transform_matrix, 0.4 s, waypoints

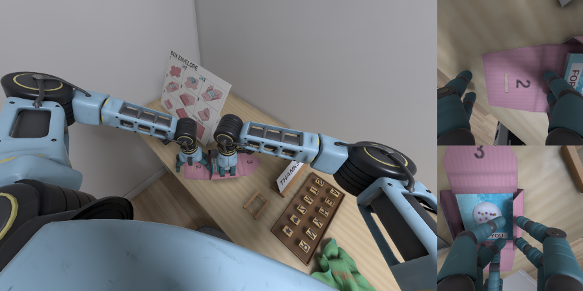R 372 77 65, 0 0 -100, -91 -41 0, 13, tips 18 -14 131, 19 15 132, -19 15 132, -19 -15 131. L 362 217 20, -1 5 -100, 40 -92 -5, 103, tips 19 57 133, 19 -62 131, -19 -62 131, -19 66 130. Base. Camera 123 24 585, 54 18 -82, 31 -95 0
right matrix: 0.406 -0.914 -0.005 0.372 -0.914 -0.406 -0.001 0.077 -0.001 0.004 -1.000 0.065; gripper: 0.013; thumb: 0.018 -0.014 0.131; index: 0.019 0.015 0.132; middle: -0.019 0.015 0.132; ring: -0.019 -0.015 0.131
left matrix: 0.917 0.399 -0.014 0.362 0.399 -0.916 0.045 0.217 0.005 -0.047 -0.999 0.020; gripper: 0.103; thumb: 0.019 0.057 0.133; index: 0.019 -0.062 0.131; middle: -0.019 -0.062 0.131; ring: -0.019 0.066 0.130
base: 0.000 0.000 0.000

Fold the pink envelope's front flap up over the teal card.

right matrix: 0.406 -0.914 -0.002 0.371 -0.914 -0.406 -0.001 0.077 0.000 0.003 -1.000 0.070; gripper: 0.012; thumb: 0.018 -0.014 0.130; index: 0.019 0.014 0.132; middle: -0.019 0.014 0.132; ring: -0.019 -0.014 0.131
left matrix: 0.917 0.398 -0.024 0.361 0.399 -0.915 0.064 0.218 0.004 -0.069 -0.998 0.024; gripper: 0.107; thumb: 0.019 0.062 0.131; ring: -0.019 0.063 0.131
